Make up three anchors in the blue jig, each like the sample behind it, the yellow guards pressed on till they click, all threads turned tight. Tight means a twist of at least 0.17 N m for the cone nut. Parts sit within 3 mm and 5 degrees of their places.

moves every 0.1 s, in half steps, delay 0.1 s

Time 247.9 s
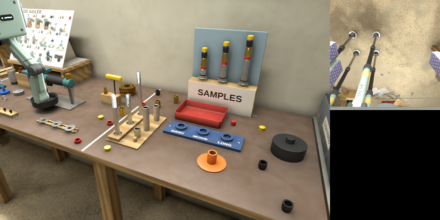C529 R433539334500600500591500459120e376519391

hold
B501499500
B503495500
B506489499
B509483499
B512478498
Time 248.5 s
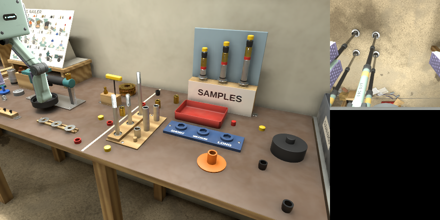C529 R437539334500600500591499459120e380519391

B514473498
B517469498
B519465498
B521462498
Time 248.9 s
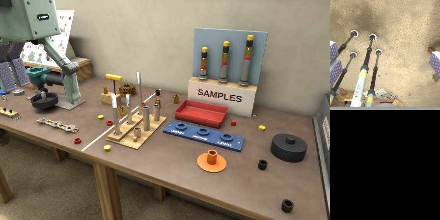C529 R450539335500600500591500459120e395519392

B522459498
B523457497
B524455497
B525455497
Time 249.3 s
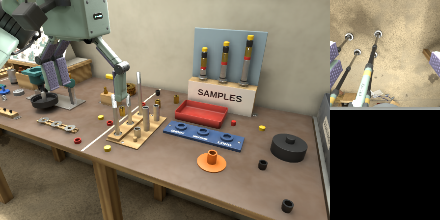C529 R470539335500600500591500458120e415519393

B525455497
B524455497
B523456497
B522459498
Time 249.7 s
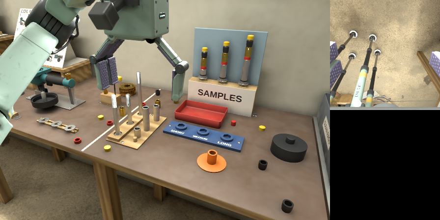C529 R492539336500600500591500457120e437519394

B521462498
B519465498
B517469498
B514474498
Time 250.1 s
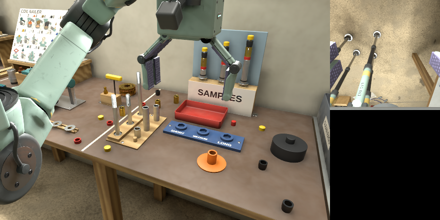C529 R509539336500600500590500457120e455519394

B511479499
B509484499
B506489499
hold
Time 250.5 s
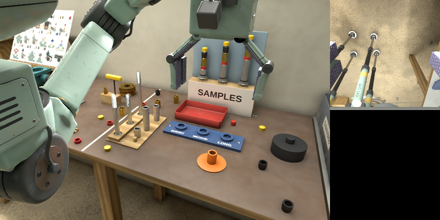C529 R518539336500600500590500457120e462519394

hold
hold
hold
hold
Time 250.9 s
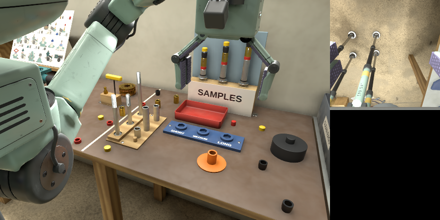C529 R519539336500600500590500456120e463519394

hold
R489504528500500500460
R476510558500500500460e445514521
R465514586500500500460e411514526
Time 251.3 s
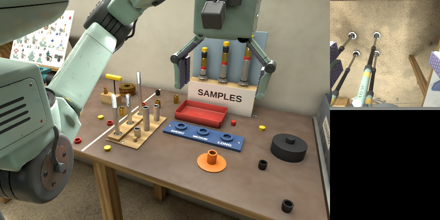C529 R517540342500600500590500457114e459521397

R460516595500500500460e394506519
R458516601500500500460e387504511
R455518604500500500460e395508505
R455516604502500501462e402510500
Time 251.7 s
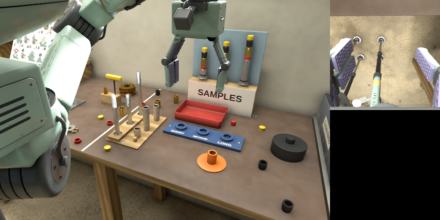C529 R509544362501600499590499456079e437523400

R459516602e413508494
R458516604502498501500e414498484
R458516604e424504484
R458516601e432498481
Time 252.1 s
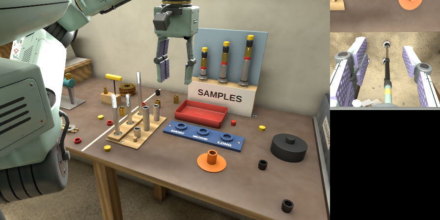C529 R500547383500600499590499457050e419524398

R457518605e444508486
R458518604e451502484
R459518602e461500484
R458516604e467506490
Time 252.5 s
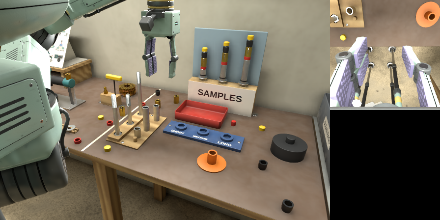C529 R491551404500600499590500457050e409525394

R457516605
R458518604e484508497
R459518602e488494492
R459516602e497496497
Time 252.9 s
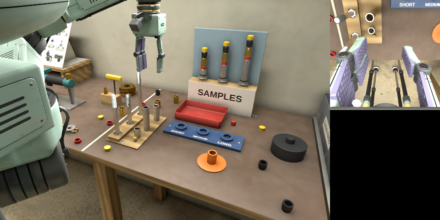C529 R482554426500600499590499457050e405526394

R461516604
R461518604
R460516601
R468512583
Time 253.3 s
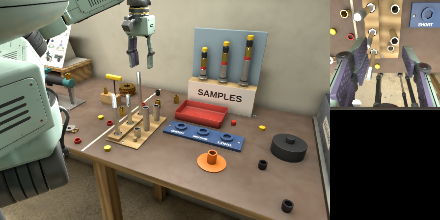C529 R474558447500600499590499457050e407529396

R478510563
R491506535
R498502514
hold
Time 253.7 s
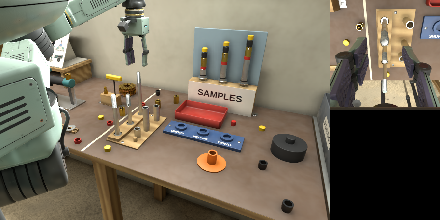C529 R470559455500600500590500457050e409530397

hold
R500500500500498500500
R500504500500498500488
R502526501
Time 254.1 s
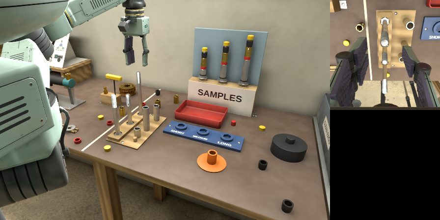C529 R470559455500600500591500458049e409530397

R502552504
R500576506
R500580503
R501570498
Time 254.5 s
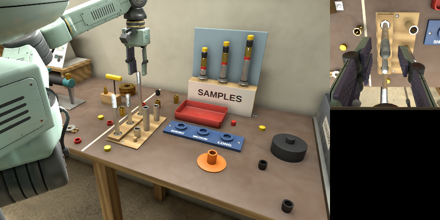C529 R470572456500600500591500458038e406537398

R501552498
R500530500
hold
hold
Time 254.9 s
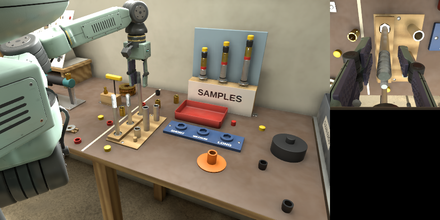C529 R471580456500600500591500458038e404540399

hold
R500500500500500500462
hold
hold
hold
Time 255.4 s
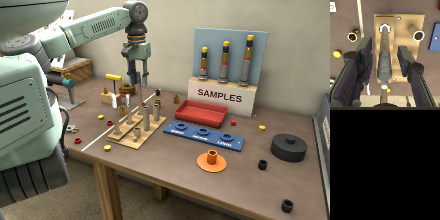C529 R470580456500600500591500458031e404541399

hold
hold
hold
hold
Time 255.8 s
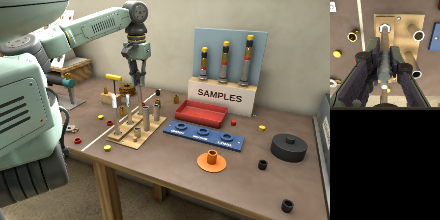C529 R470580456500600500591500458014e404541399

hold
hold
R500484500
R500454500
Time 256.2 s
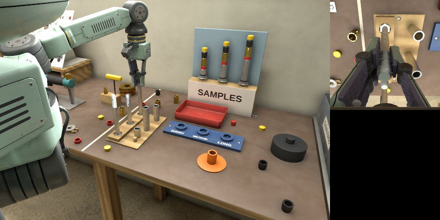C529 R470580456500600500591500458014e404540398

R511426494
R530408484
R553420472
R578444459
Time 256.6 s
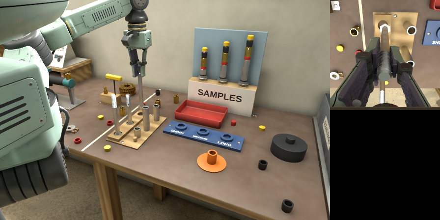C529 R473567455500600500591500458014e408534398

R593474451
R598490448
R598498448
R600502446
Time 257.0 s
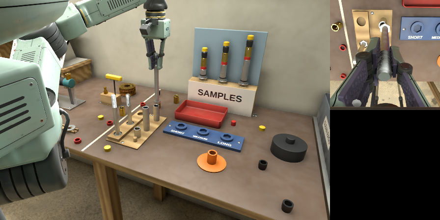C529 R493560444500600500591500458014e421529400

R600504446
R595504448
R597504449
R600504446
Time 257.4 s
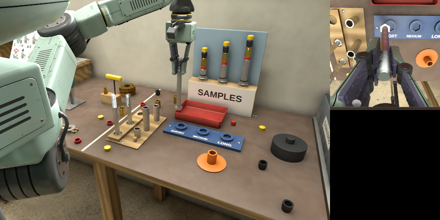C529 R513561433500600500591500458014e435528402

R597508449
R595510448
R595520448
R590530451
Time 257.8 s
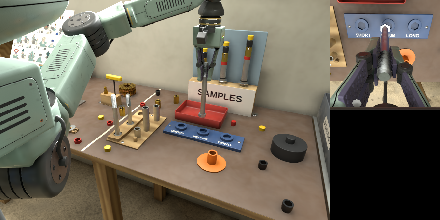C529 R533563422500600500591500458014e451528402

R579538457
R563540467
R537530482
R515514492
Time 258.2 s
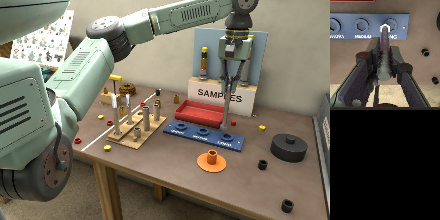C529 R548571414500600500591500458014e462532401

hold
R498496499500502500500
hold
hold
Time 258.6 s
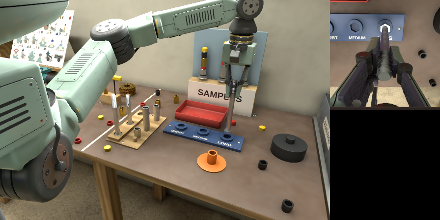C529 R549572414500600500590500457014e462532401

R498510499
R498522499500498500500
R498530499
R500526500
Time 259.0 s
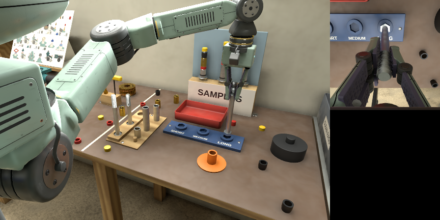C529 R549575414500600500591500458014e461534402

R498516499
hold
hold
hold
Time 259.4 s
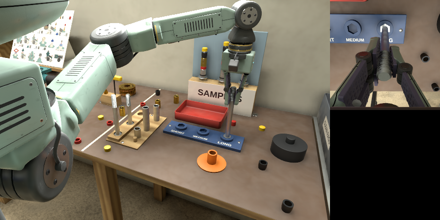C529 R549578413500600500591500458014e461535402

R500502500500500500524
hold
hold
hold
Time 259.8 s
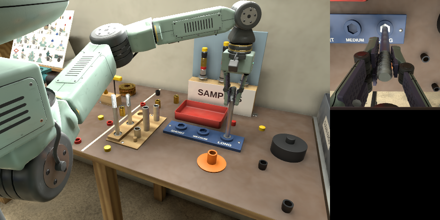C529 R549578413500600500591500458024e461535402

hold
hold
R498498496e497492497
R490490475
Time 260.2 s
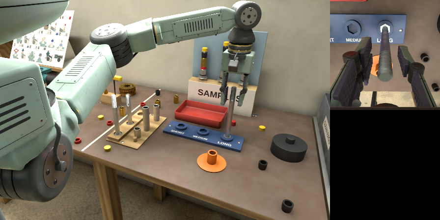C529 R549578413500600500591500458038e461534402

R474482454
R448476447
R423476457
R404480480
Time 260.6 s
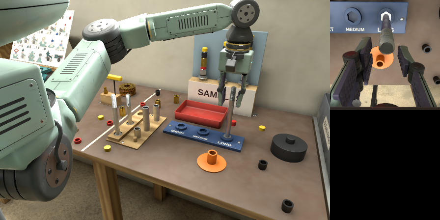C529 R542575405500600501591500458038e450531403

R395486505
R392490521
R390492524
R390492524
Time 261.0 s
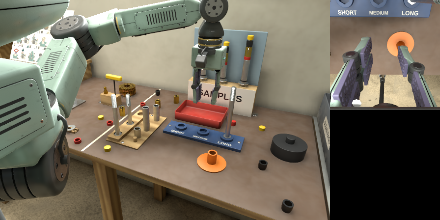C529 R520572406501600501591500458038e429531402

R390492524
R393490523
R390492524
R393492523499502502500e409504464
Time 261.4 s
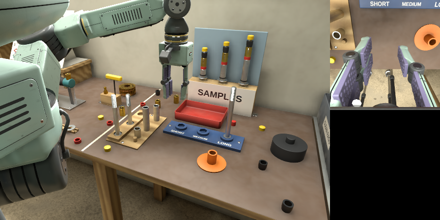C529 R498570410501600500591500458038e409533398

R393492523e410480448
R391490525e414482444
R393490523e423498449
R394492522e428510451
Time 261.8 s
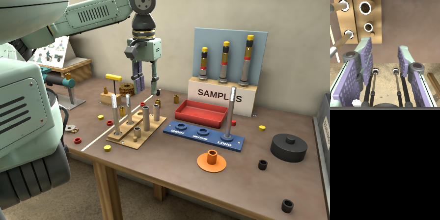C529 R476568415501600500590500457038e391532388

R397492522e433490440
R409492519e446484443
R432494515
R464498508
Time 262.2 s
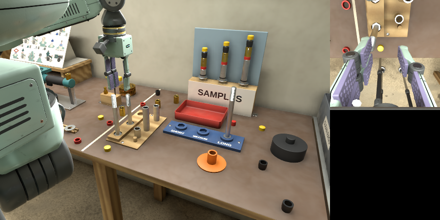C529 R456567419501600500590500457038e379531377

hold
hold
hold
R500526500
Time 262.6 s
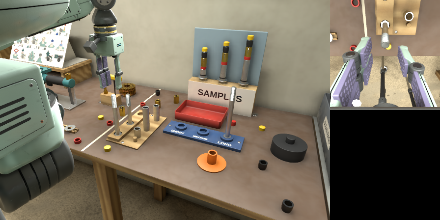C529 R453567420500600500590500457038e378531376

R498554499
R498576499
R500580500
R500572500
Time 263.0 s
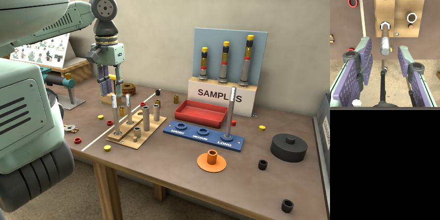C529 R453578420500600500590500457038e376538377

R500552500
R500528500
hold
hold
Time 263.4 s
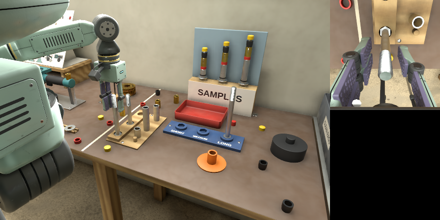C529 R453587420500600500590500457038e375542377

hold
R500498500500500500462
hold
R500500500
hold
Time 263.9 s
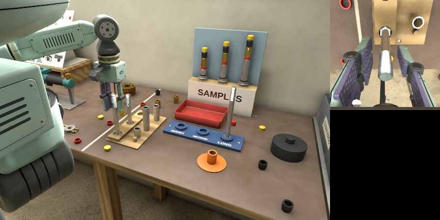C529 R453587420500600500590500457031e375542377

hold
hold
hold
hold
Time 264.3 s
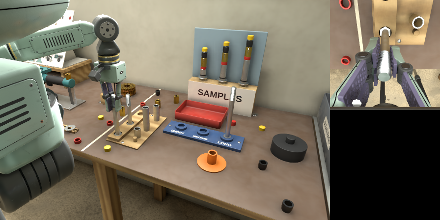C529 R453587420500600500590500457014e375542377

hold
hold
R500484500
R501456498
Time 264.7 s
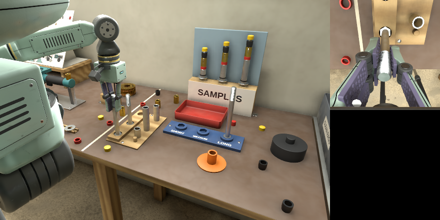C529 R453587420500600500590500457014e375542377

R513426500
R534410500e537446516
R561418503e555442529
R585440502e571448540
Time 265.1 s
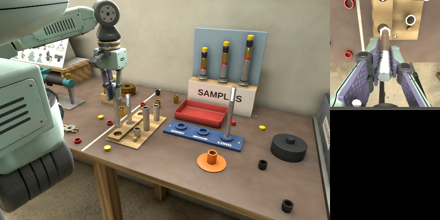C529 R458572420500600500590500457014e382532380

R602464504
R608482504
R611492503
R610502505
